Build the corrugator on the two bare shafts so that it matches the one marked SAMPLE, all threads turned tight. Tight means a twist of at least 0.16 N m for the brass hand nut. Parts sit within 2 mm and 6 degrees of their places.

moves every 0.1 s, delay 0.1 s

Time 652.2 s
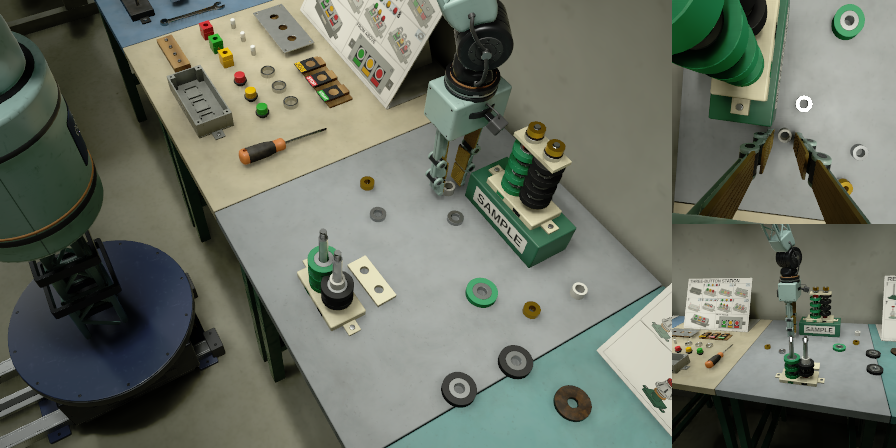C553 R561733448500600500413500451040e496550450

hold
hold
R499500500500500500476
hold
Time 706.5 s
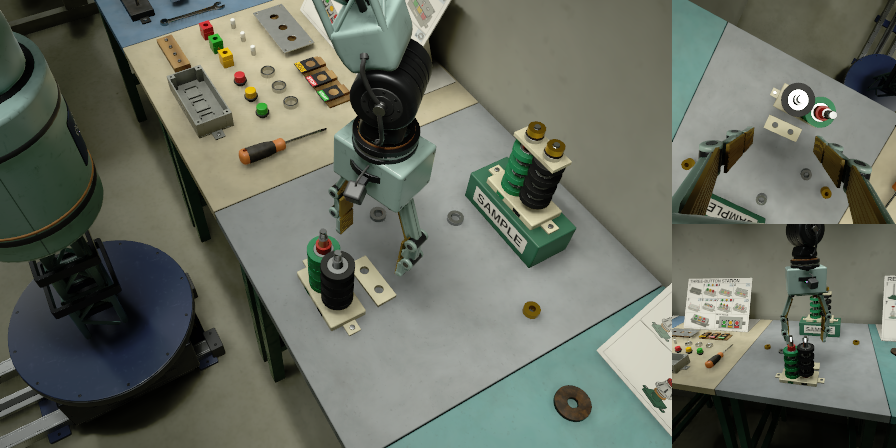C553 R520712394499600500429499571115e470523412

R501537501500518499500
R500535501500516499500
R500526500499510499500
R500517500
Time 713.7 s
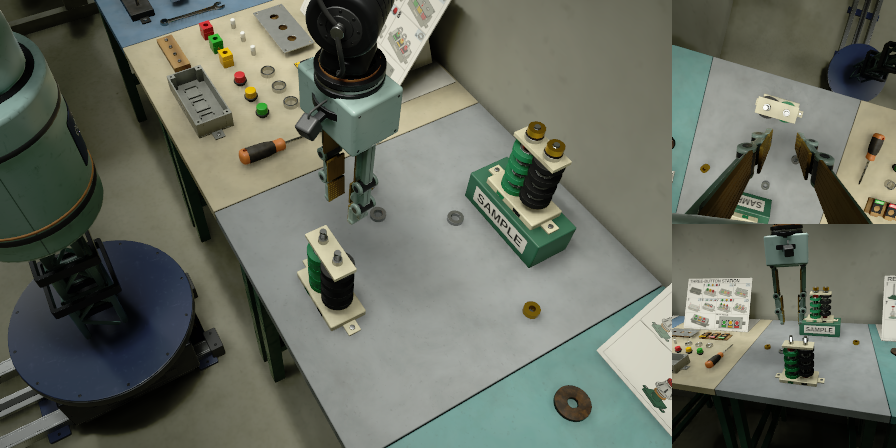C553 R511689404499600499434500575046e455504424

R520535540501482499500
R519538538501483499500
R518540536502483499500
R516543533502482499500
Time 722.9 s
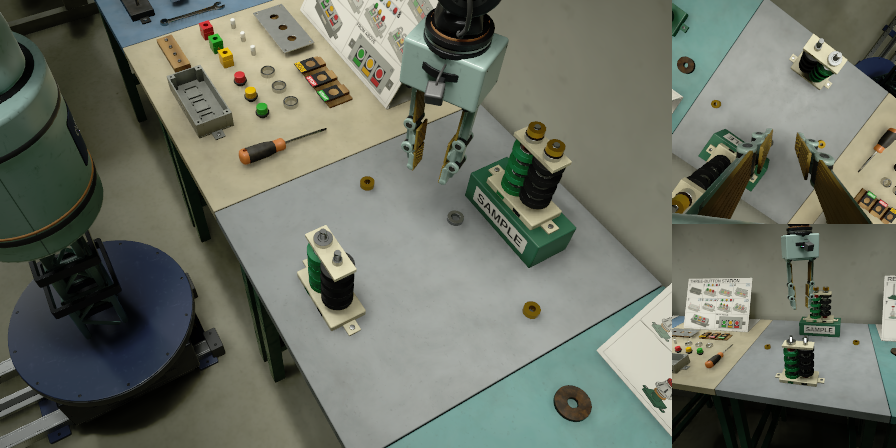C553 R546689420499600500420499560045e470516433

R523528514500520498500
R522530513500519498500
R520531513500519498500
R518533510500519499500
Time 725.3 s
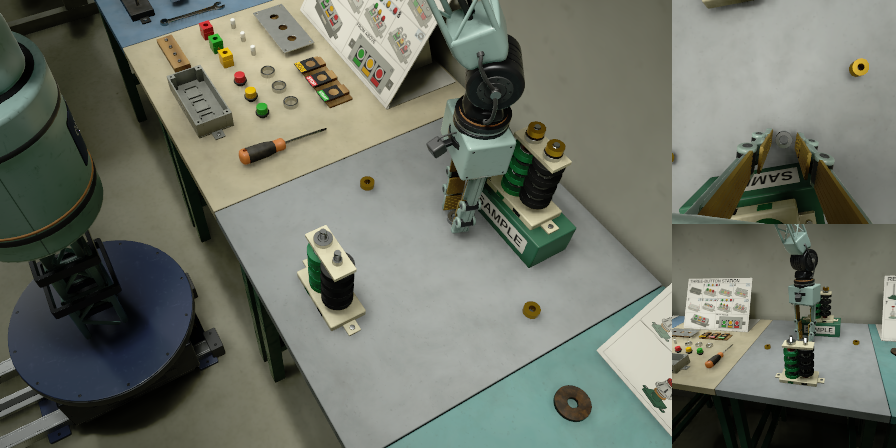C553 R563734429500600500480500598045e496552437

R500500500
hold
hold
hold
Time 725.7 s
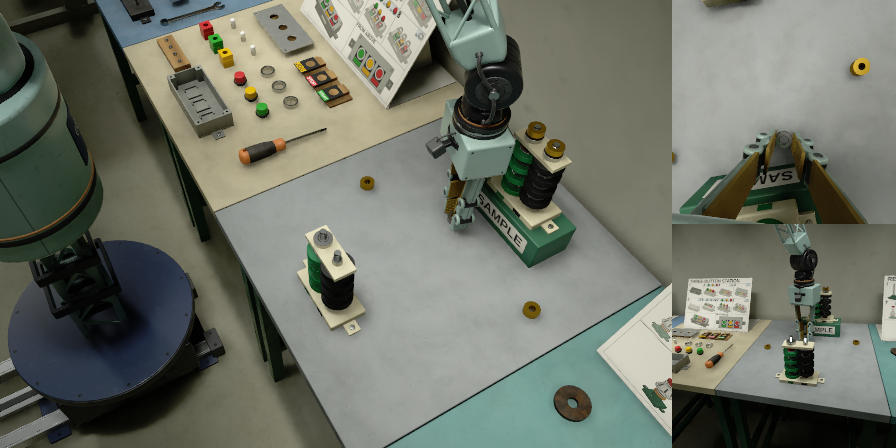C553 R563734429500600500480500598030e496552437

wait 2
R499491499
R497481498500499500500
R493473494500493501500
R489473491500486502500
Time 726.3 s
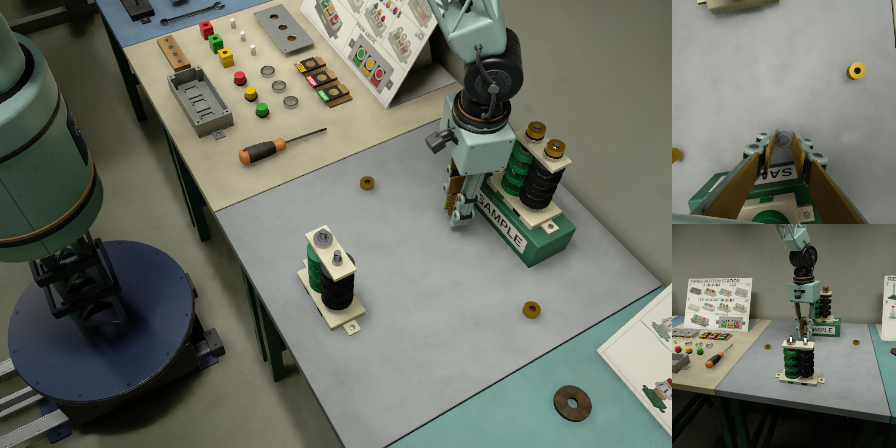C553 R561727428501600499477501597030e493547436

R486475488500482503500
R484475487500481502500
R483476486499480502500
R483477485499480503500
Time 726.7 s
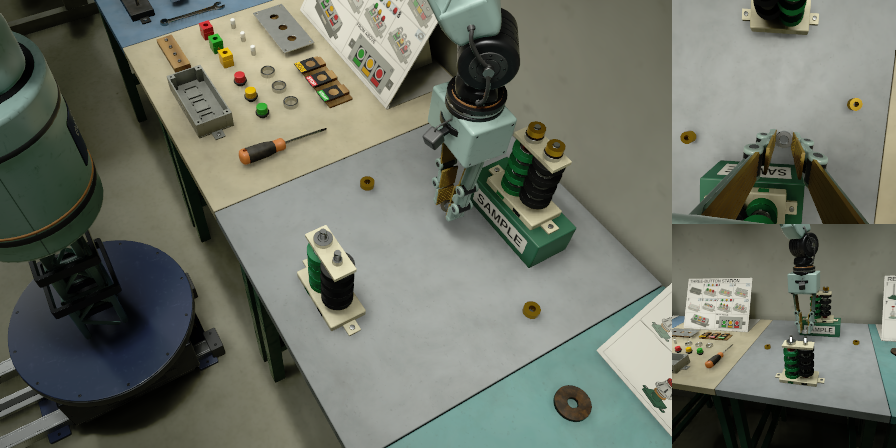C553 R555717423500600499451500587030e487537434

R482478485499480503500
R482479484500480503500
R481479484500480503500
R481480484500480503500
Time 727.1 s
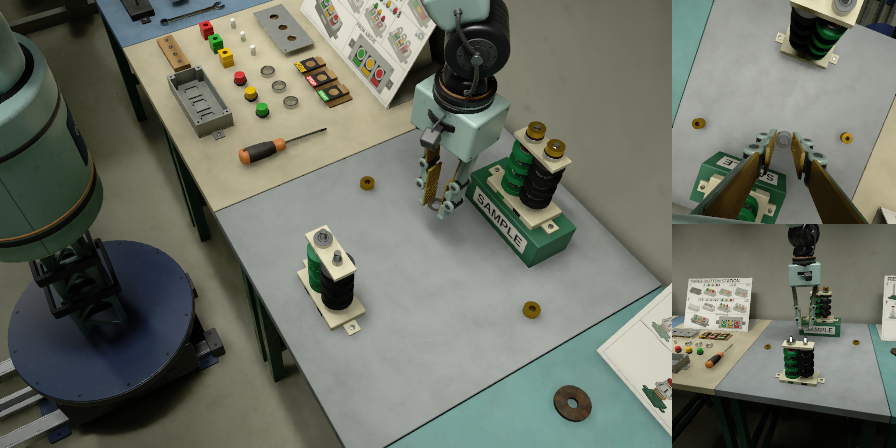C553 R548708416498600498428499570030e480529430

R480481484500480503500
R481480484499480503500
R480481483499480503500
R480482482500480503500
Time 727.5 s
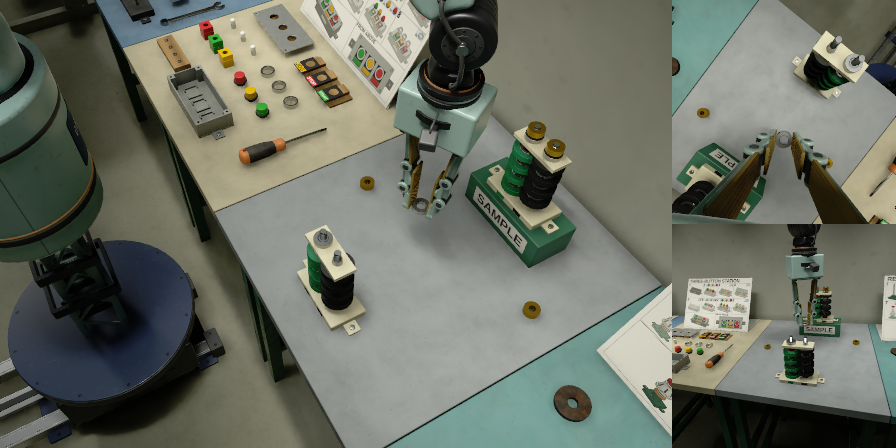C553 R539700410496600497411498546030e473521427

R479483482500480503500
R479483483500480503500
R479484483500481504500
R478485482500480504500
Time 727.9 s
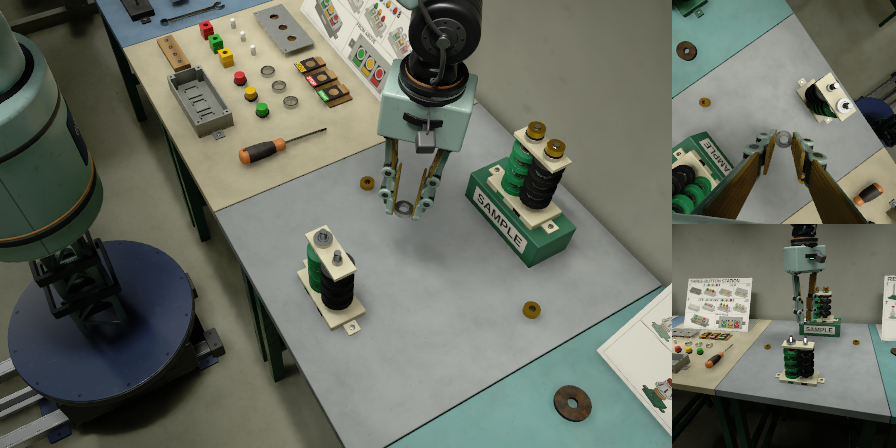C553 R530693402494600496402495518030e467515424

R478486481501480504500
R477486481501480503500
R478488480501481503500
R477490481500481503500
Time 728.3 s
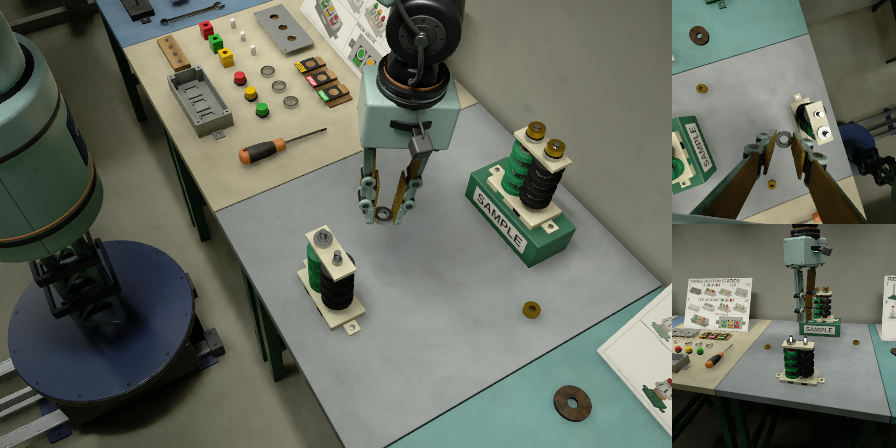C553 R521688395492600496401492489030e460509420

R476494480500480504500
R476496480500480503500
R476502480501480503500
R478508482501482503500
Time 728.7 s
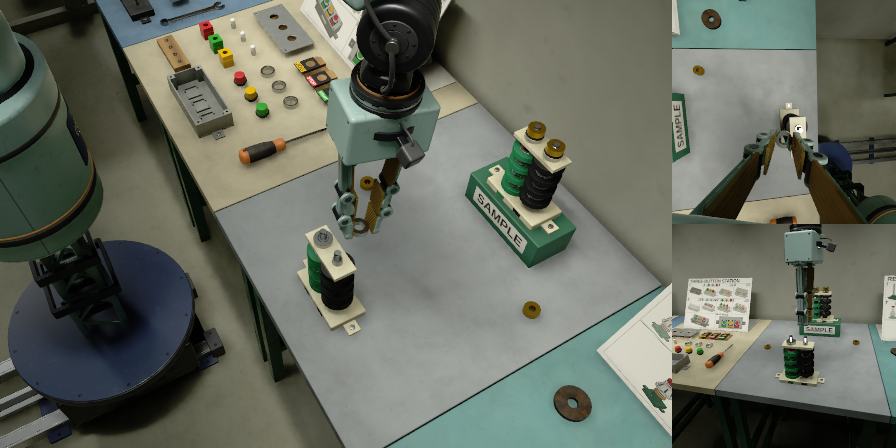C553 R511686386490599495409489461030e455506415

R484512486500488503500
R490511492
R496507497
R499502499
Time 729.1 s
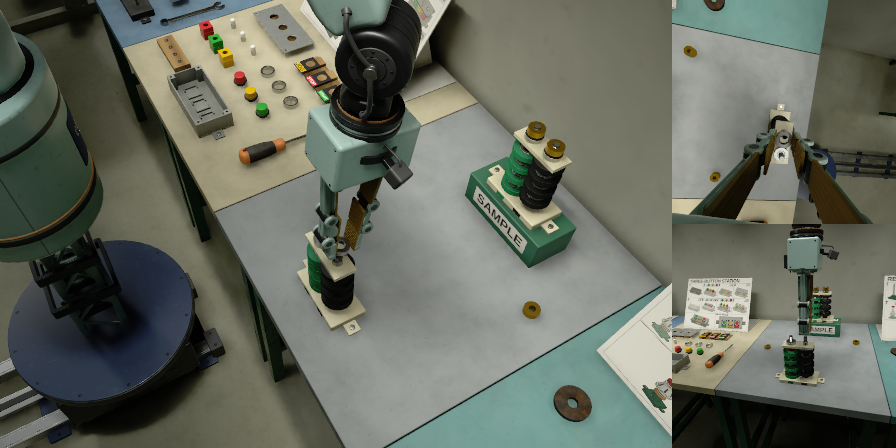C553 R506690382488599494414487451030e456508412

hold
hold
R500507500
R500515500
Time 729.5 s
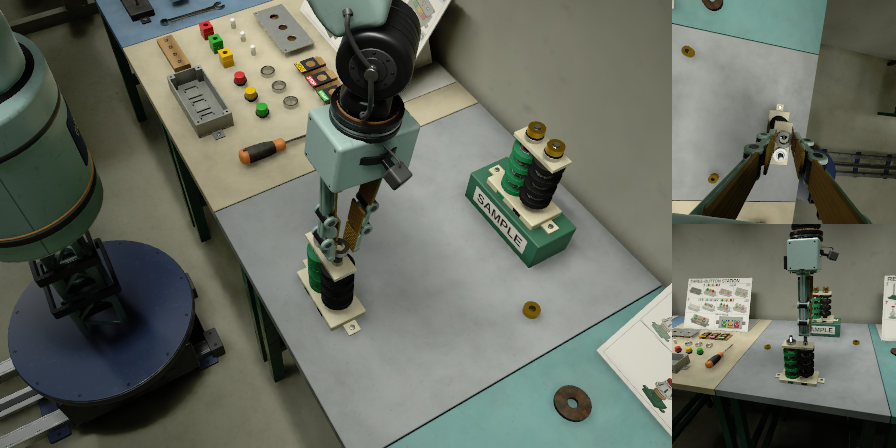C553 R506691382488599493413487452030e456509412

R501517499
R500511499
R500506500
R499504500
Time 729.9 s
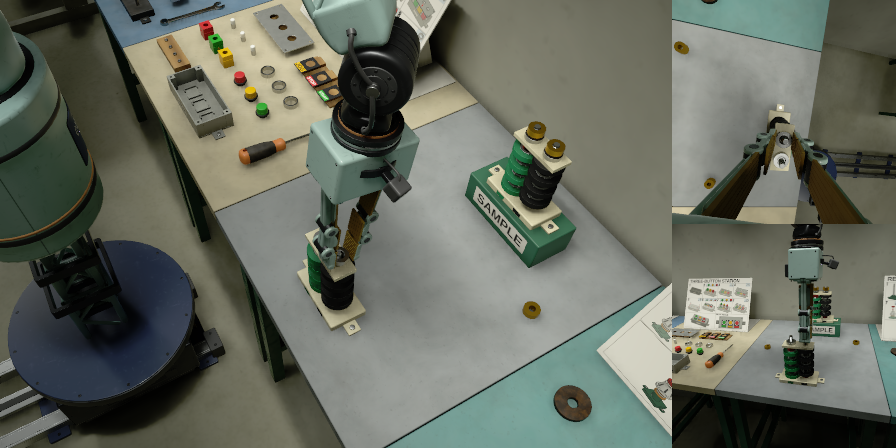C553 R506696382488599493413486452030e459512410

R498502499
R497501498501500499500
R497502499502500497500
R497502499503500494500
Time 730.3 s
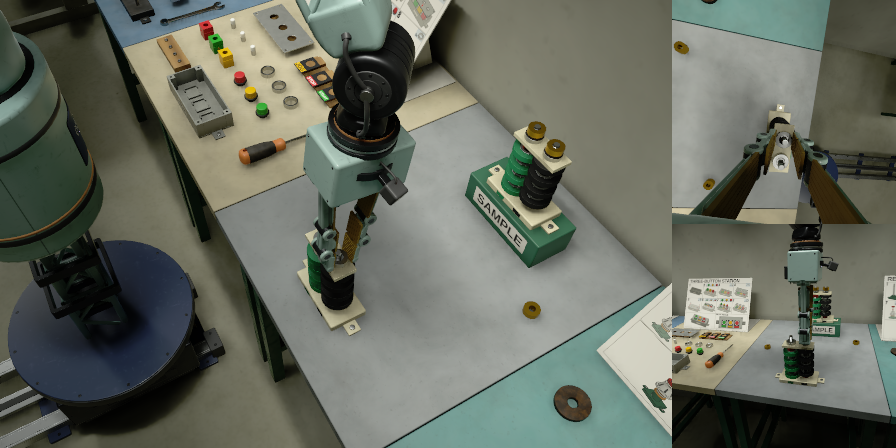C553 R506697382490599495413489451030e458512409

R498503500504500492500
R499503499505500493514
R500503499504500496500
hold
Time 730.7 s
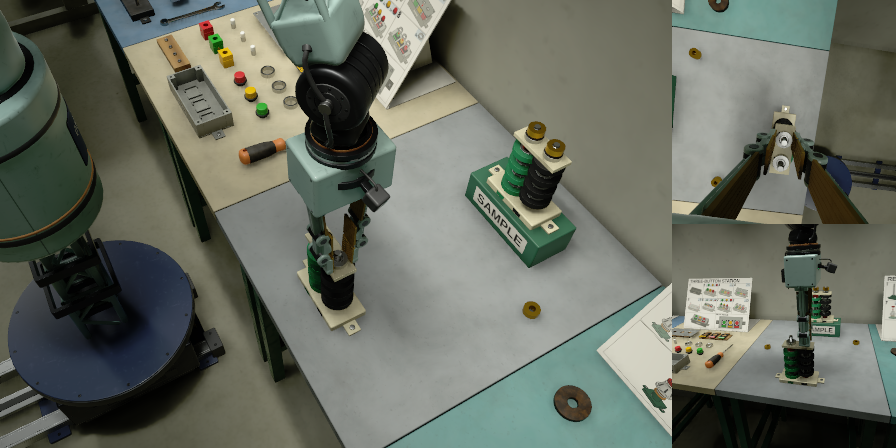C553 R505698381500600499413500451036e455510405

hold
hold
hold
R500490500
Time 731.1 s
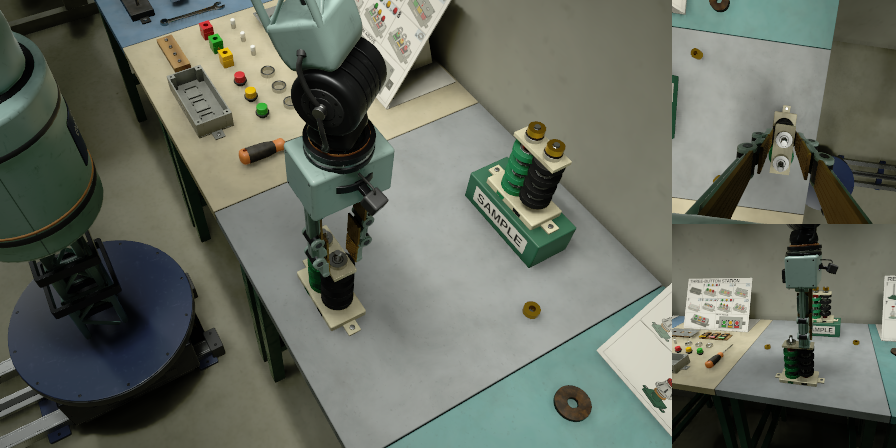C553 R505698382500600500413500451045e455510405

R500480501
R500472506
R503474514
R507484530500498501500
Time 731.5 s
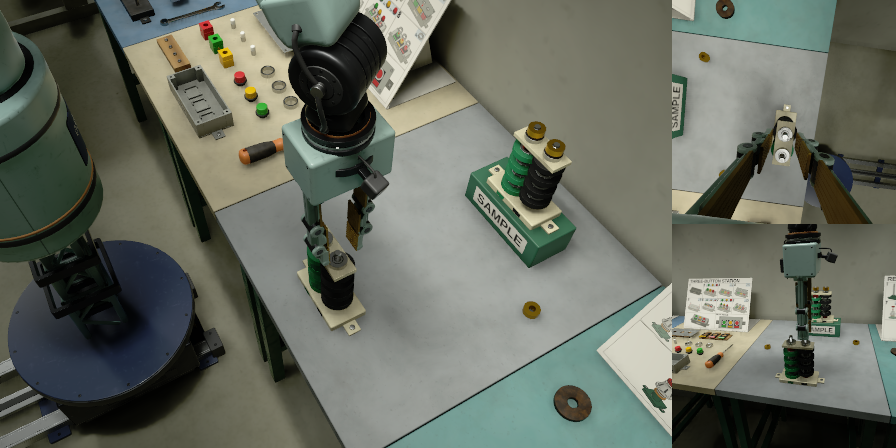C553 R506689384501600500413501451045e449504409

R510496545500497501500
R512509554500496500500
R512515555500496500500
R511519554501496500500
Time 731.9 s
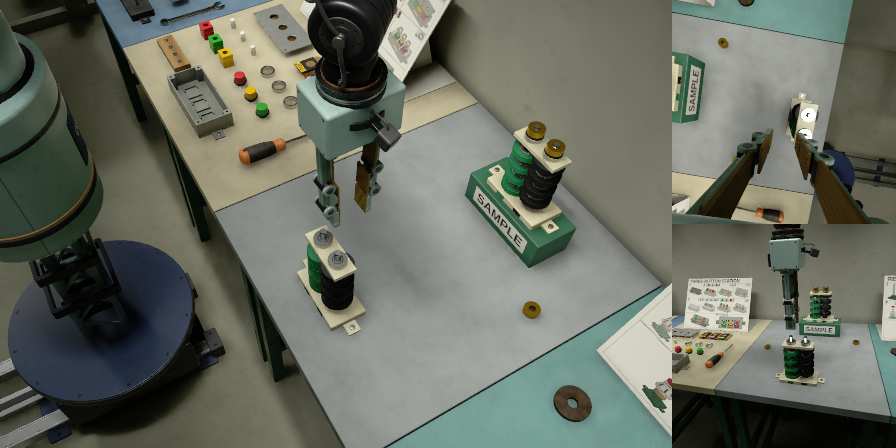C553 R510690404500600499415499447045e454504422

R512522553501496500500
R511525552502496500500
R510527551502496499500
R510530549502496499500
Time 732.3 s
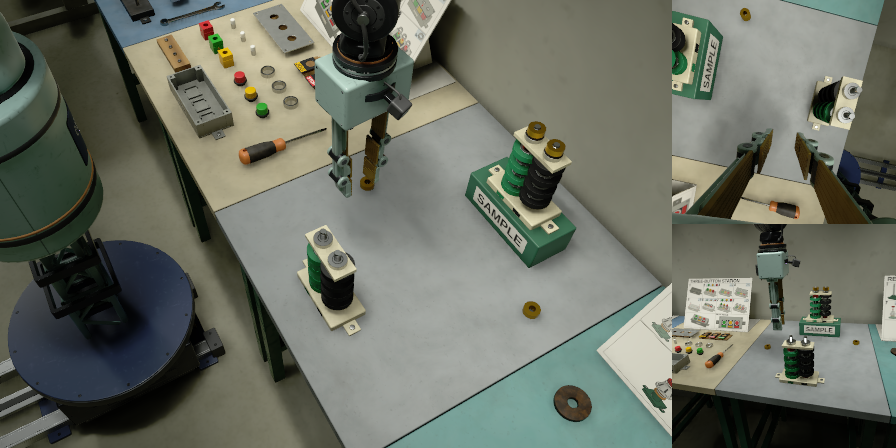C553 R515700426499600499418499442045e464510435

R510532548502496499500
R510536545502496499500
R509539541501496499500
R507540533501496499500
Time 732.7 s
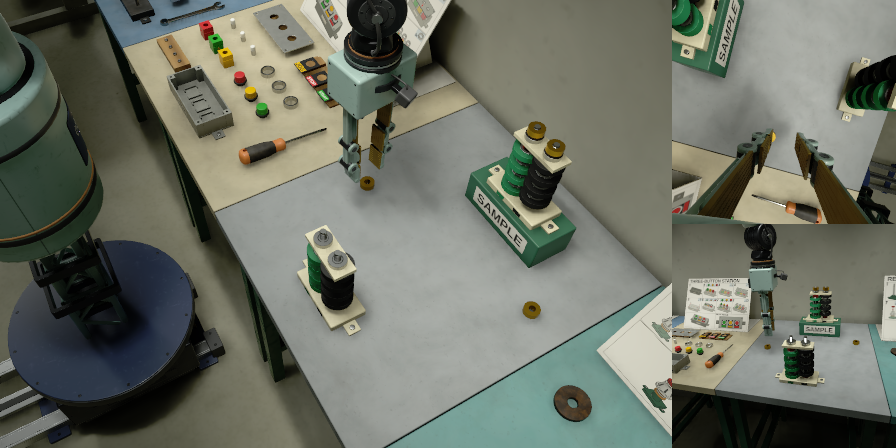C553 R519715444499600499422498438045e475521447

R505537524502497499500
R503529512502498499500
R501519505
R500509501
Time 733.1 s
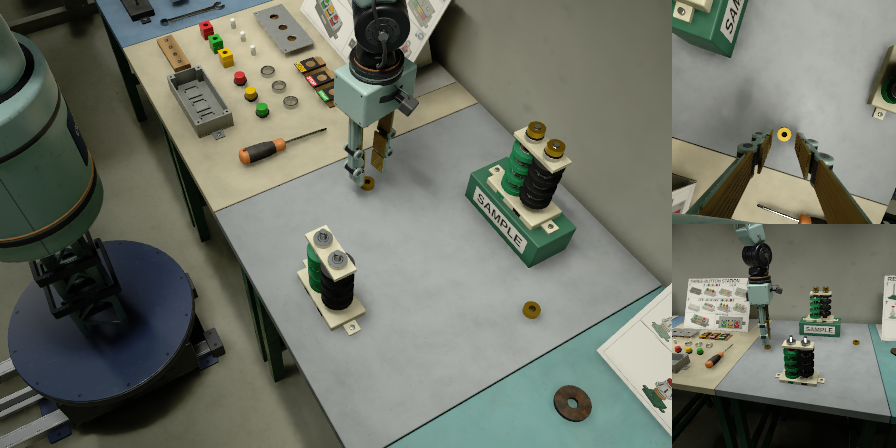C553 R521727451499600499424499435045e483530452

hold
hold
hold
R501507498
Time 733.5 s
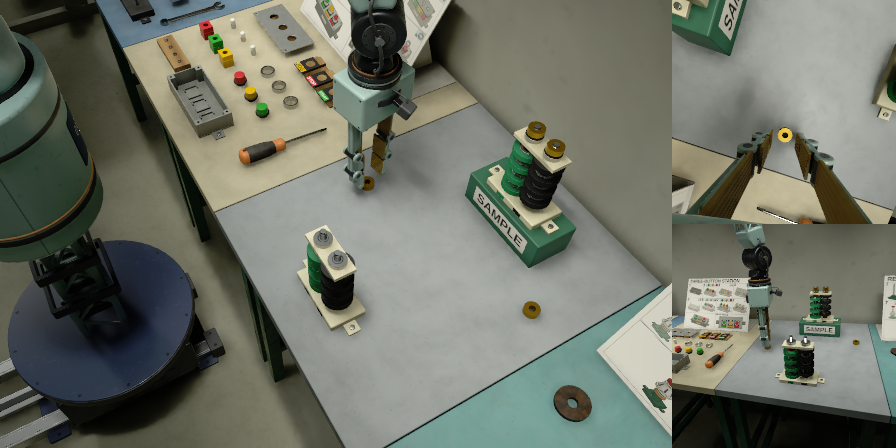C553 R520728451500600500424500435045e484531452

R501513496
R501516497
R500513499
R500508500
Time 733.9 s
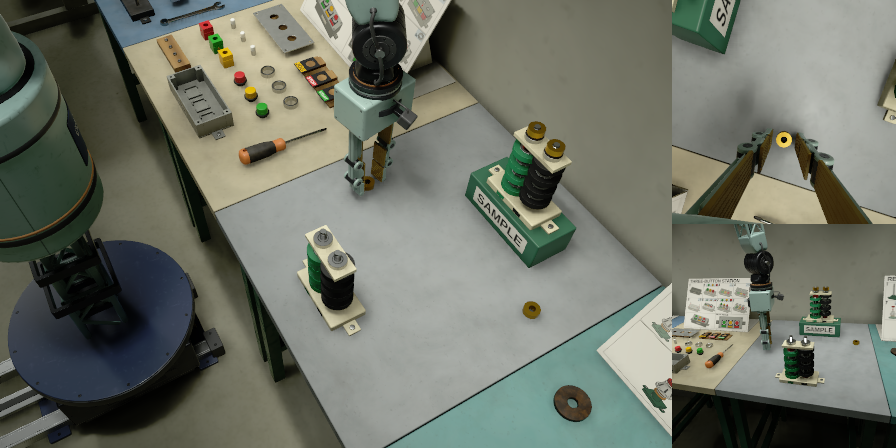C553 R521733450500600500424500435045e487536451

hold
hold
R500499500500500500475
hold
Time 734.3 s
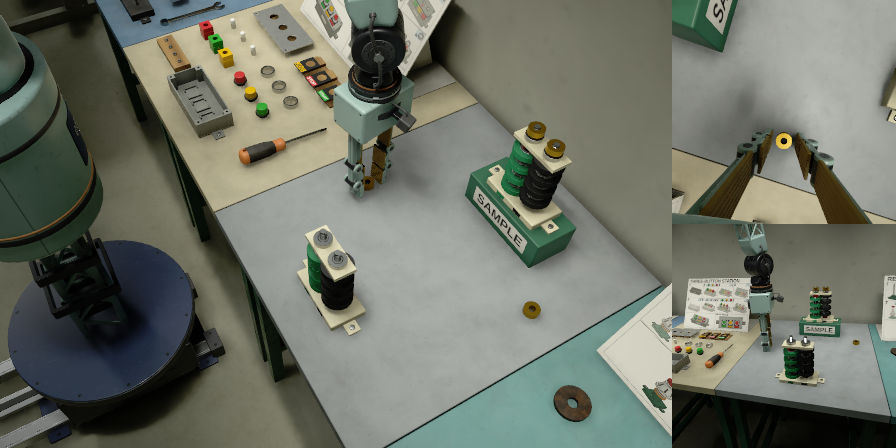C553 R521734450500600500424500435045e487536451

hold
hold
hold
hold
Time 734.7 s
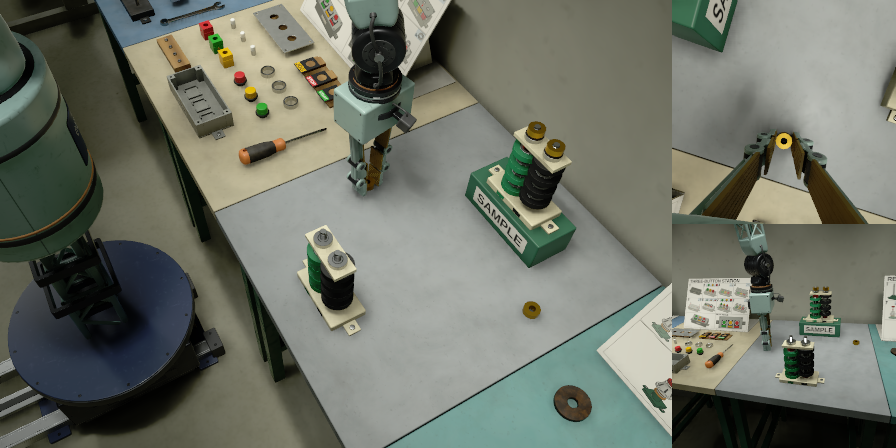C553 R521734450500600500424500435029e487536450

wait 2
R500492500
R499482497
R496468488500498500500
R492461478500497500500
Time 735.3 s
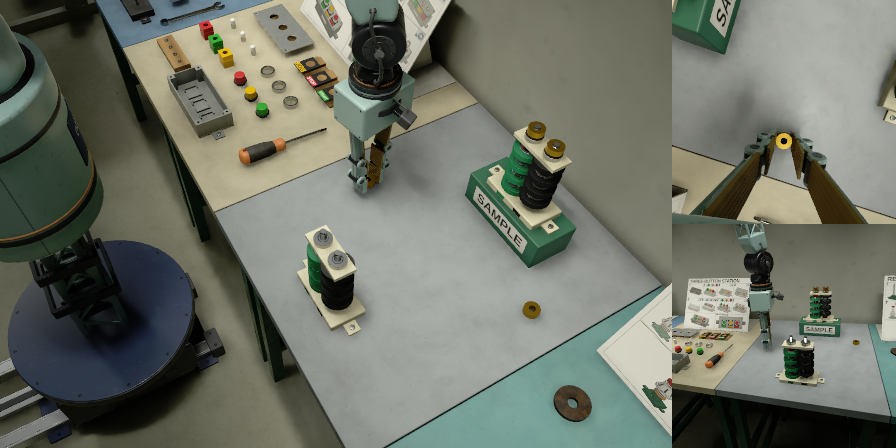C553 R521729449500600500424500435029e483530449

R489458470500496501500
R488459465500496501500
R486463463500496501500
R486464461500496501500
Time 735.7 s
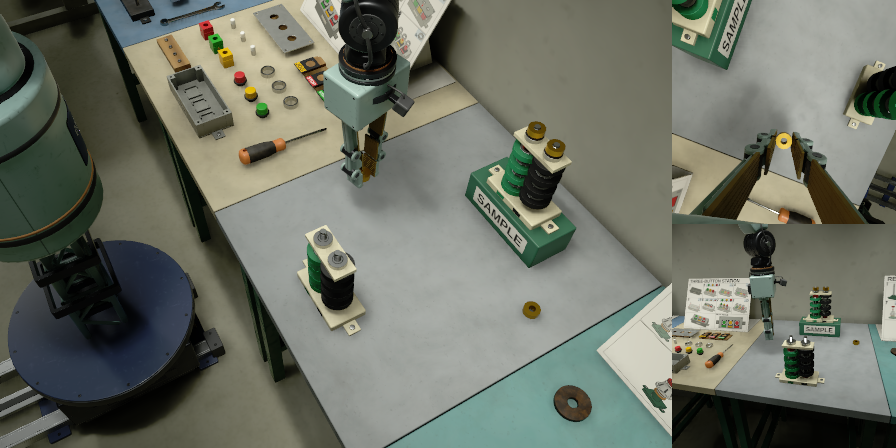C553 R516712436501600500428501431029e471516439

R485466460499496502500
R485467458499495502500
R484469457499495501500
R484472456499496501500
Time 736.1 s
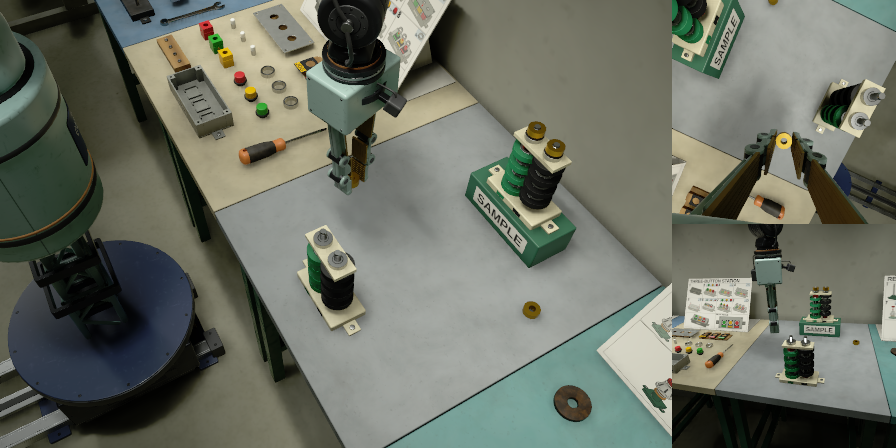C553 R510698420501600501433502426029e458505428

R484476454499496501500
R484480453499496502500
R485489457498496502500
R487498463498497501500
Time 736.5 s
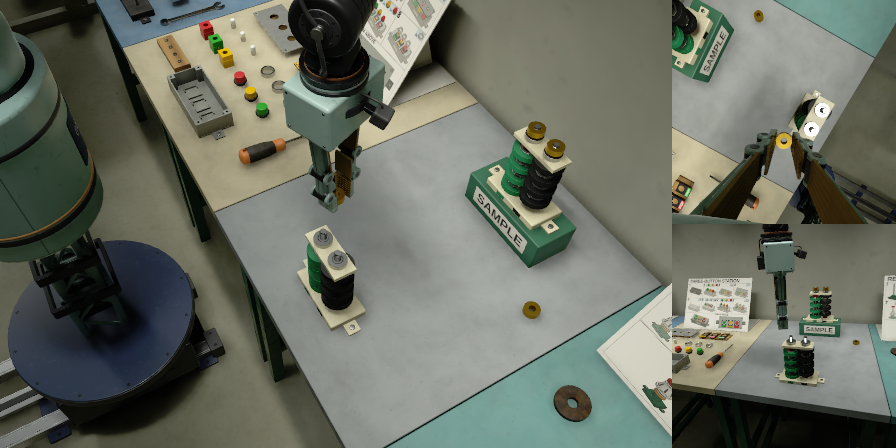C553 R503688401501600502437502422029e448500418

R491506475
R495508485
hold
R500502498
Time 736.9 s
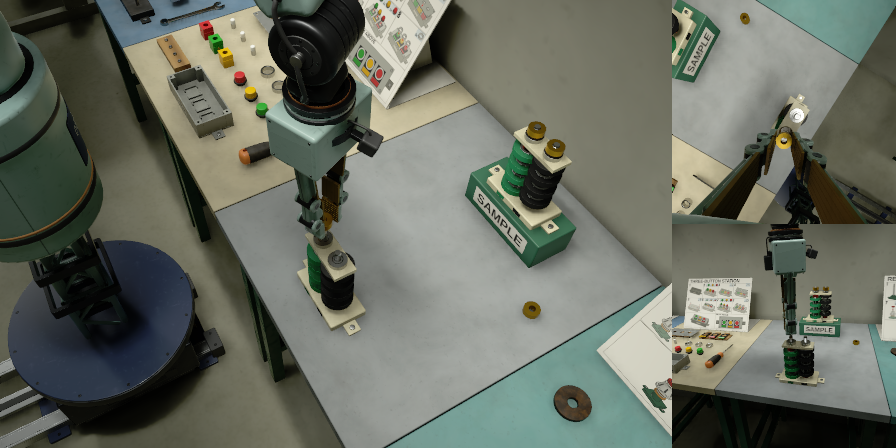C553 R500690392500600501439501421029e448501413

R500500500
hold
hold
R500502500
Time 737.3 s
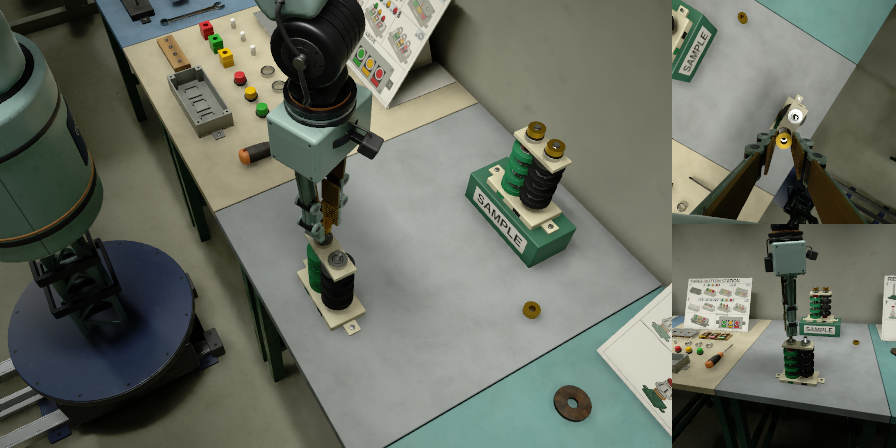C553 R500690392500600500439500421029e448502413

R500504499
R500506499
R500505500
R501505500
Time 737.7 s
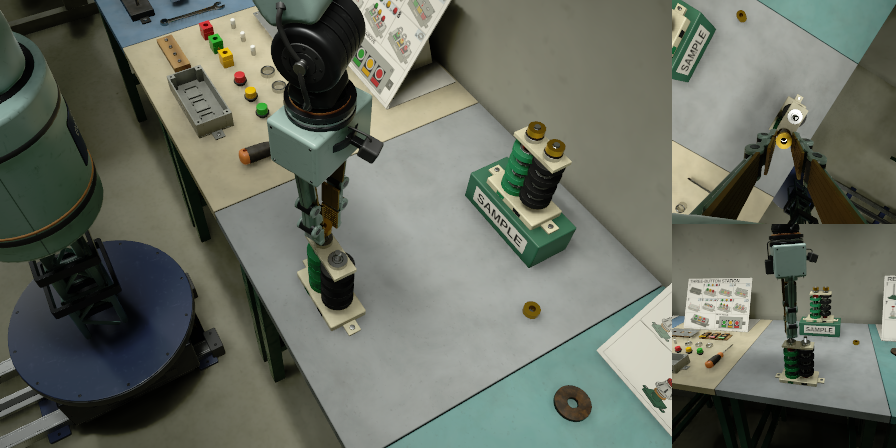C553 R500692392500600500439500421029e449503413

R500505500
R500505500
R500504500
R500503500
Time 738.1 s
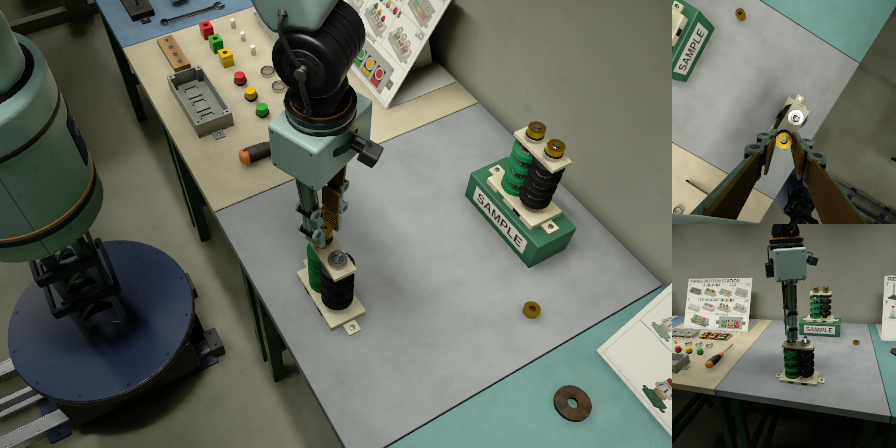C553 R500694392500600500439500421029e451504412

hold
R500500500
hold
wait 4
R500500500500517500500
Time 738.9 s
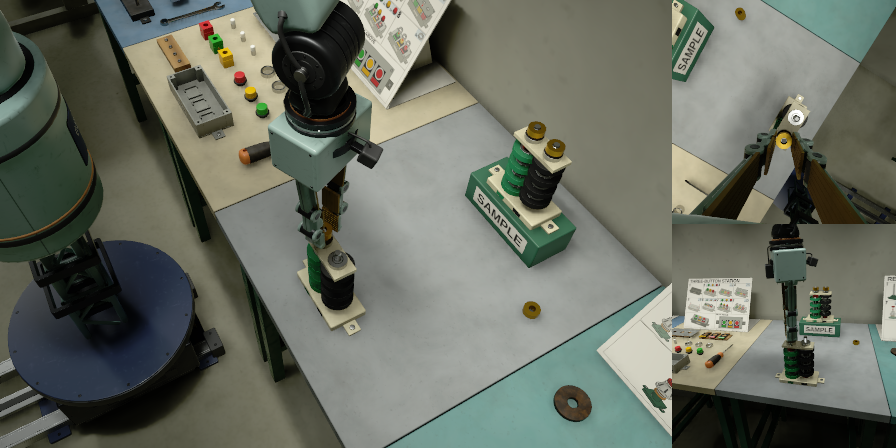C553 R500694392500600500439500421029e451504412

R500500499500534500500
R500500499500542500500
R500500499500542500500
R500500500500541500500
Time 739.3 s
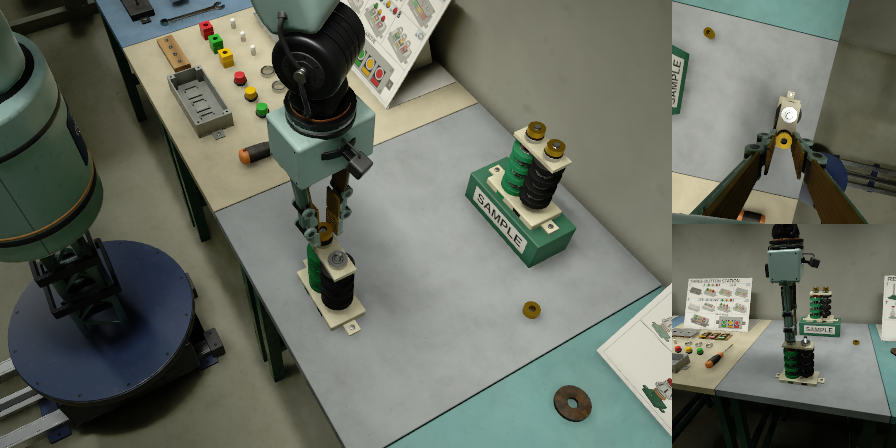C553 R500694392500600500410500457029e451504412

R500500500500542500500
R500500500500542500500
R500500500500542500500
R500500500500542500500
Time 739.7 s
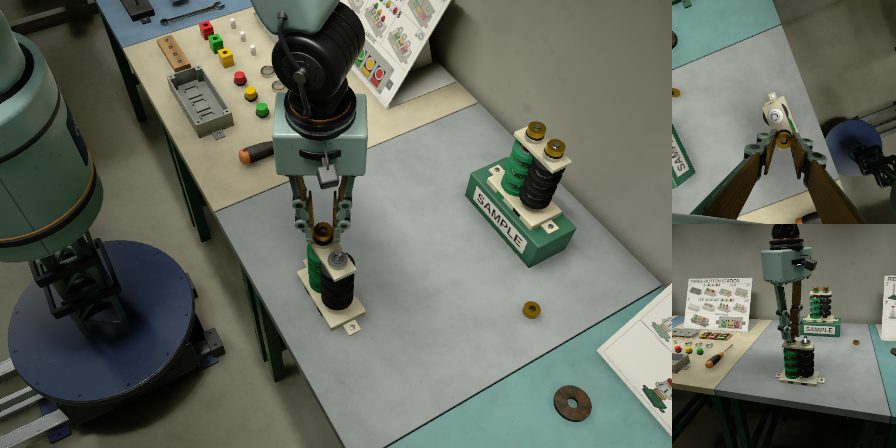C553 R499694392500600500401500515029e451504412

R500500500500543500500
R500500500500542500500
R500500500500542500500
R500500500500542500500
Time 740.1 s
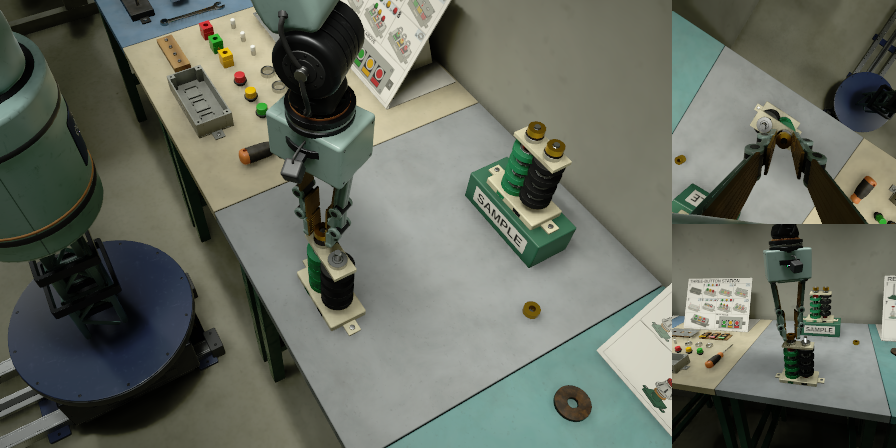C553 R499695392500600500428500569029e451504412

R500500500500543500500
R500500500501542500500
R500501500500542499500
R501501500500542500500
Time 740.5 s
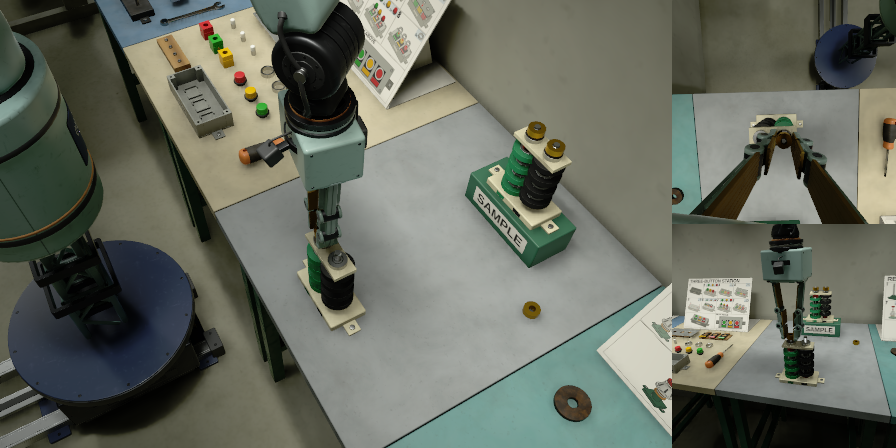C553 R499695392500600501481500598029e451504412

R501500500500542500500
R501500500501543500500
R501500500500543500500
R501500500500542500500
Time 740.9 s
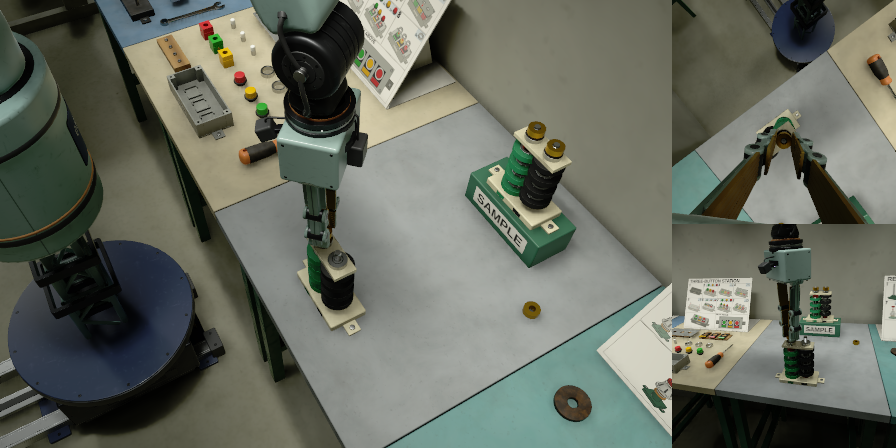C553 R499695392500600500541500591029e451504412

R501500500500542499500
R501500499500543499500
R501500499500543500500
R501500499500542500500
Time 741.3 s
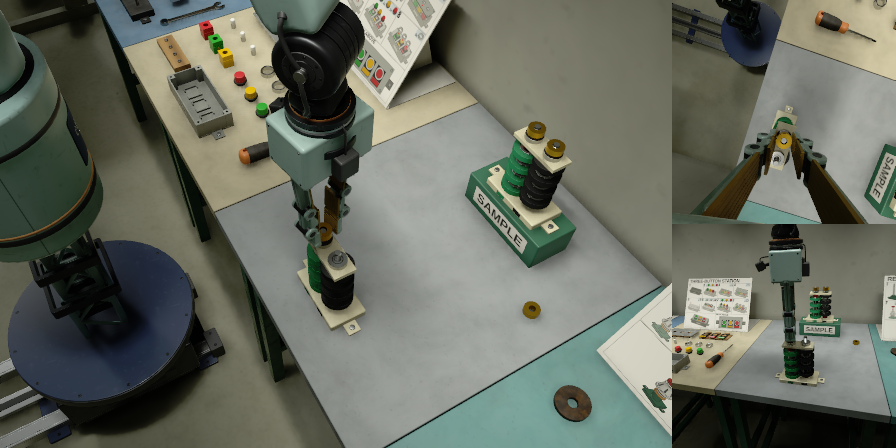C553 R499695392500600500586500551029e451504412

R501500499500542500500
R501500499499543500500
R501500499499543500500
R500500499500543499500
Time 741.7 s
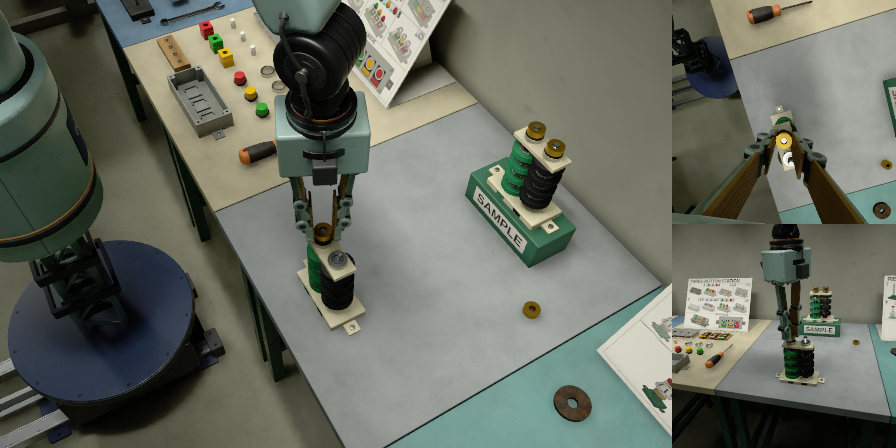C553 R500695392499600500600501492029e451504412

R500500499500542499500
R500500499500542500500
R500500499499543501500
R500500499499542500500
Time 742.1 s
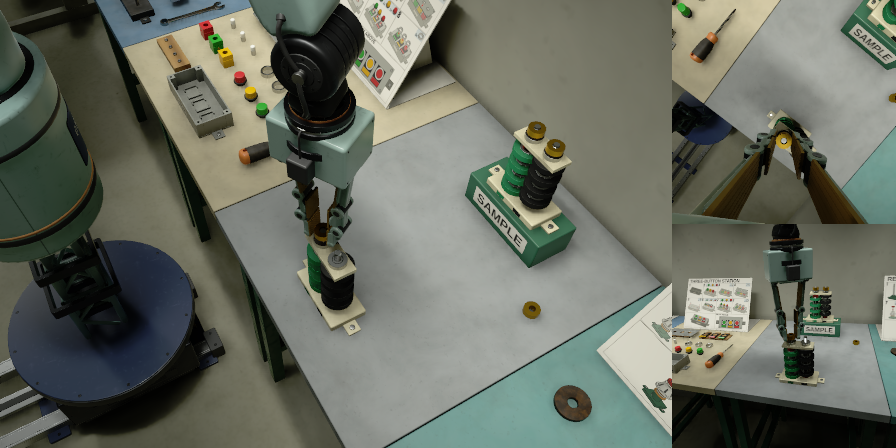C553 R500695392500600500577500437029e452505412

R500500499500542499500
R500500499500543499500
R500500499500543500500
R500500499500543500510
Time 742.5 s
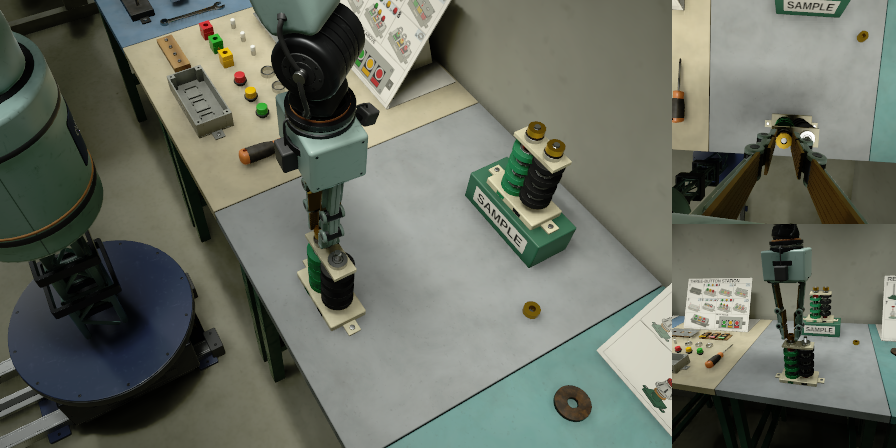C553 R500695392500600500527500404029e451504412

R500500499500533500508
R500500499500519500500
R500500500500507500500
hold
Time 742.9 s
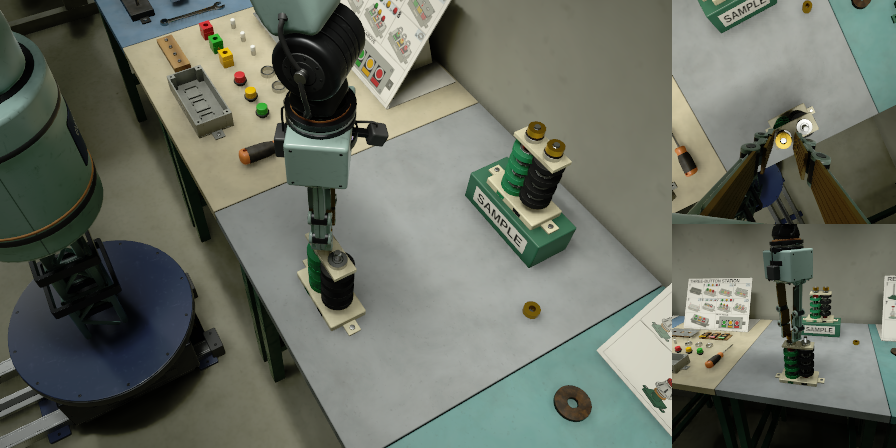C553 R500695392500600500487500401037e451505412

hold
hold
hold
hold
R500500499500483500500
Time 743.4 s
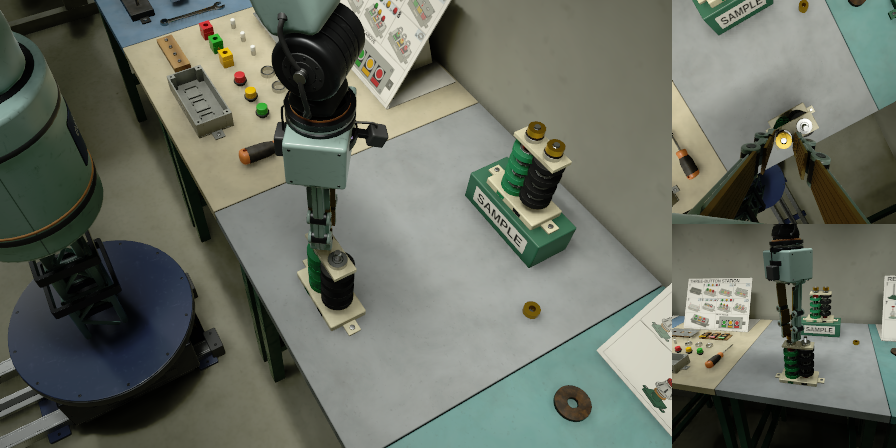C553 R500695392500600500487500401037e451504412

R500500500500466500500
R500500500500458500500
R500500500500458500500
R500500500500458500500
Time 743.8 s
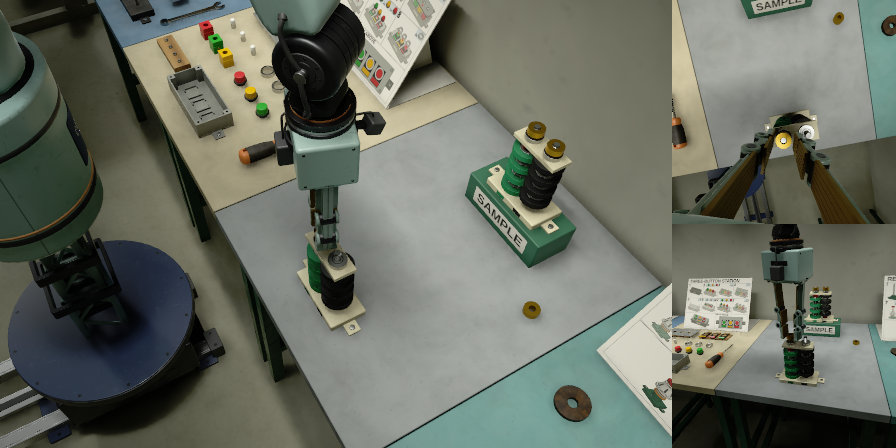C553 R500695392500600500532500405037e451504412

R500500500500458500500
R500500500500458500500
R500500500500457500500
R500500500500458500500
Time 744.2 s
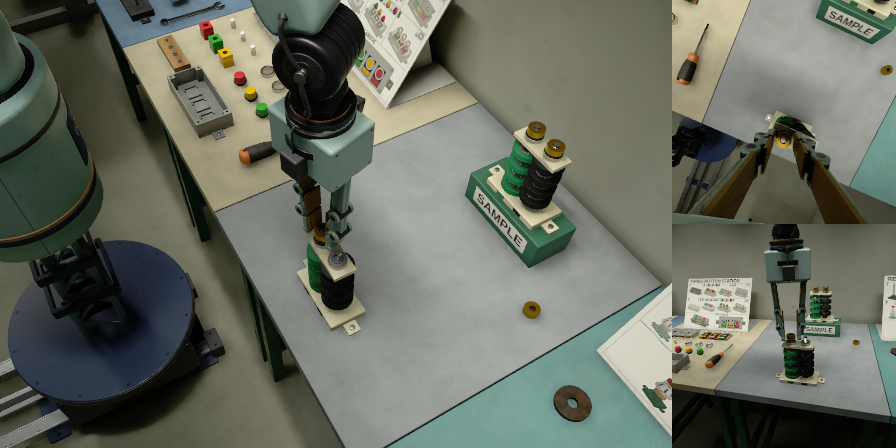C553 R500695392500600500581500441037e451504412

R500500500500458500500
R500500500500458500500
R500500500500457500500
R500500500500457500500
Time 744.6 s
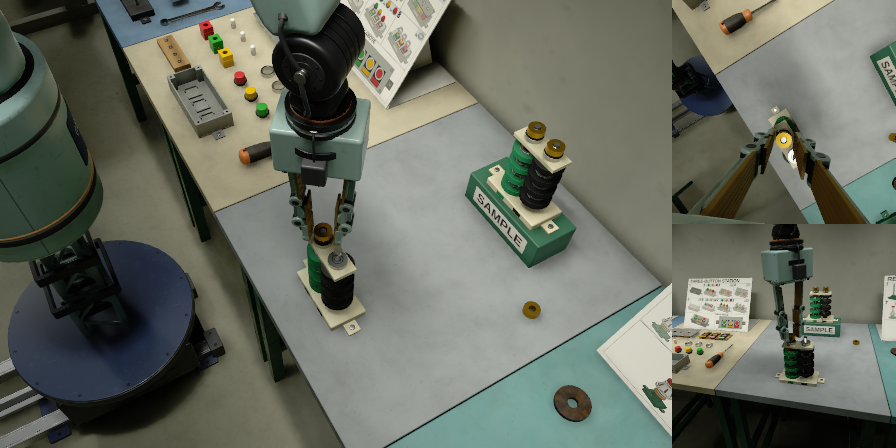C553 R500695392500600500600500499037e451504412

R500500500500458500500
R500500500500458500500
R500500500500458500500
R500500500500458500500
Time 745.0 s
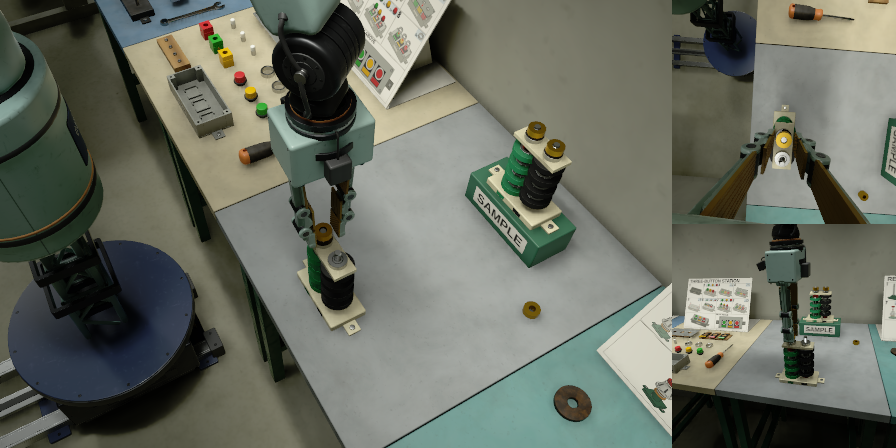C553 R500695392500600500582500557037e451504412

R500500500500458500500
R500500500500458500500
R500500500500458500500
R500500500500458500500
